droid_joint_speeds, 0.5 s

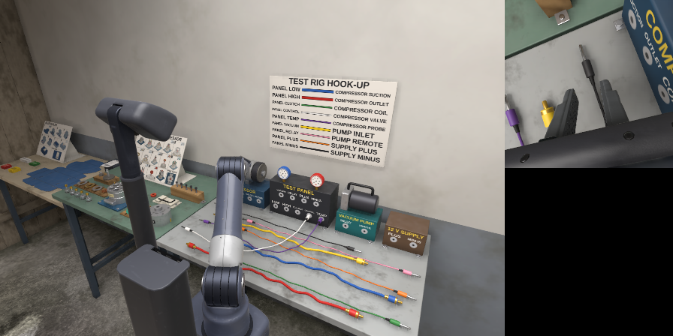R joints -27 53 53 29 61 -69, 593 381 898, 5 50 -87, 100 -9 0, 29. Torso joints 409. Base. Camera -466 -441 1643, 77 49 -41, 52 -85 -3

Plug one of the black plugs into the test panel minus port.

[-0.02, 0.11, -0.08, 0.02, 0.01, -0.09, 0.73, 0.000, 0.000, 0.000, 0.000]
